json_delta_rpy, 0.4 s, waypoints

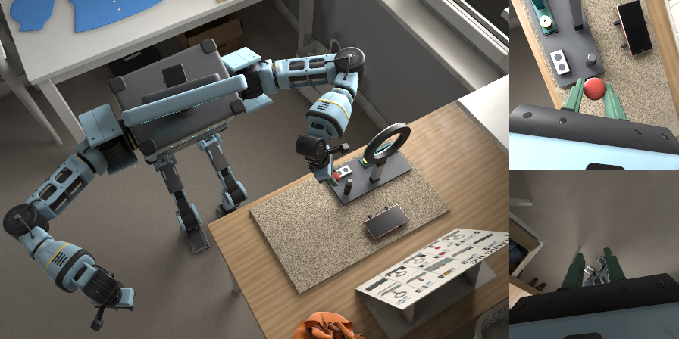R 501 -422 878, 0 0 -100, -51 -86 0, 34. L 457 358 907, 22 36 -91, 85 -53 0, 33. Base. Camera 1034 -176 2267, -47 20 -86, 48 88 -5

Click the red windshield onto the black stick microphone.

{"right": {"position": {"x": 0.1, "y": -0.2, "z": -0.2}}, "left": {"position": {"x": 19.5, "y": 52.9, "z": -2.3}, "rotation": {"roll": 0.1, "pitch": -0.1, "yaw": 1.6}, "grip": 0.00}, "base": {"forward": 0.0, "left": 0.2, "turn_left": 0.0}}
